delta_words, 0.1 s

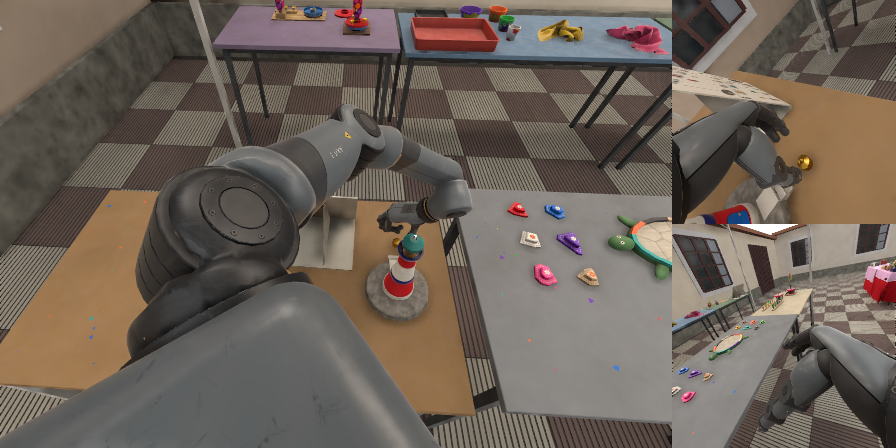R 503 405 -161, 7 67 74, 100 -6 -4, 96, tips 17 -13 122, 29 106 123, 6 107 125, -18 107 121. L 182 703 528, 1 100 1, 90 0 -44, 53, tips 17 -12 124, 27 -81 125, 6 -82 125, -13 -40 67. Base. Head 56 52. Camera 778, 0 79 62, 100 0 0

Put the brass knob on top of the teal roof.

R right 0 L right 2 down 6 close 4t500497500i500503500m500503500r500500500 B500500500
